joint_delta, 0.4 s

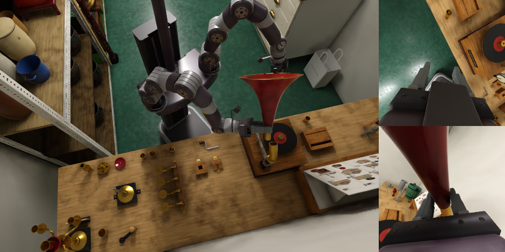R joints -23 29 24 101 -17 -83 146, 565 98 412, 72 62 31, 33 -70 64, 39. L joints 45 11 9 120 32 25 -45, 367 424 261, 37 5 -93, 43 -90 12, 58. Torso joints 720. Base. Camera 677 -362 1289, -34 21 -92, 60 79 -5

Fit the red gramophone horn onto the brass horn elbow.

R494566490432503496571491 L501499500501501500499500 B500500500
